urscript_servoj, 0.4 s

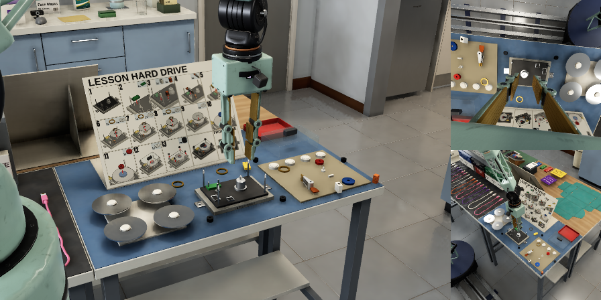R joints -12 51 108 0 21 -52, 755 157 124, 0 0 -100, -90 44 0, 41. Torso joints 288. Base. Camera -110 -517 665, 69 57 -44, 64 -77 0
servoj([-0.2121, 0.8863, 1.8885, 0.0066, 0.3676, -0.9146])
rq_move(196)
set_torso([0.288])
set_base([0.000, 0.000, 0.0000])

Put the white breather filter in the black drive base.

servoj([-0.0991, 0.9327, 1.7340, -0.0075, 0.4762, -0.9383])
